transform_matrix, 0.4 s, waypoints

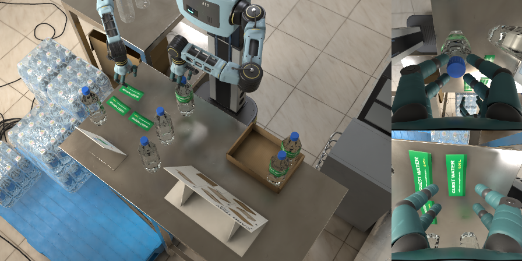R 442 -215 122, 0 0 -100, -100 -6 0, 56, tips 19 -36 131, 19 36 132, -19 36 131, -19 -36 131. L 369 79 271, 0 1 -100, 100 -1 0, 25, tips 19 22 130, 19 -19 130, -19 -19 129, -19 19 130. Base. Camera 1164 836 1840, -35 -31 -88, -59 80 -5
right matrix: 0.063 -0.998 -0.004 0.442 -0.998 -0.063 0.000 -0.215 0.000 0.004 -1.000 0.122; gripper: 0.056; thumb: 0.019 -0.036 0.131; index: 0.019 0.036 0.132; middle: -0.019 0.036 0.131; ring: -0.019 -0.036 0.131
left matrix: 0.015 1.000 -0.001 0.369 1.000 -0.015 0.010 0.079 0.010 -0.001 -1.000 0.271; gripper: 0.025; thumb: 0.019 0.022 0.130; index: 0.019 -0.019 0.130; middle: -0.019 -0.019 0.129; ring: -0.019 0.019 0.130
base: 0.000 0.000 0.000

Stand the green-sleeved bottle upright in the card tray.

right matrix: 0.063 -0.998 -0.004 0.442 -0.998 -0.063 0.000 -0.216 0.000 0.004 -1.000 0.122
left matrix: 0.015 1.000 0.003 0.369 1.000 -0.015 0.008 0.079 0.008 0.003 -1.000 0.261; gripper: 0.027; thumb: 0.019 0.020 0.131; index: 0.019 -0.020 0.131; middle: -0.019 -0.020 0.131; ring: -0.019 0.020 0.131
